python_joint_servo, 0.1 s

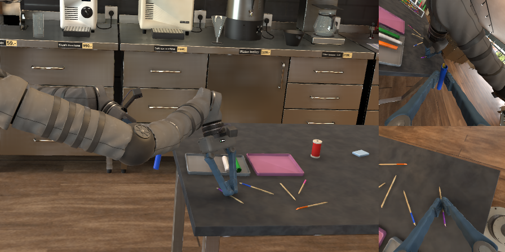R joints 63 26 -55 61 80 -135 -21, 668 -383 17, 3 -50 -87, -100 -3 -1, 0. L joints 53 15 -70 99 58 -36 51, 530 -221 119, 32 -89 -32, -71 -45 53, 14. Camera -271 -1370 699, 58 74 -35, 80 -60 7
right.servo_j([1.098, 0.459, -0.969, 1.067, 1.399, -2.349, -0.374])
right.gripper.move(0.000)
left.servo_j([0.917, 0.265, -1.221, 1.734, 1.007, -0.636, 0.883])
left.gripper.move(0.014)

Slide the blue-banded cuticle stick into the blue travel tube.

right.servo_j([1.040, 0.533, -0.955, 1.218, 1.499, -2.458, -0.252])
left.servo_j([0.917, 0.264, -1.221, 1.734, 1.006, -0.637, 0.884])
left.gripper.move(0.000)
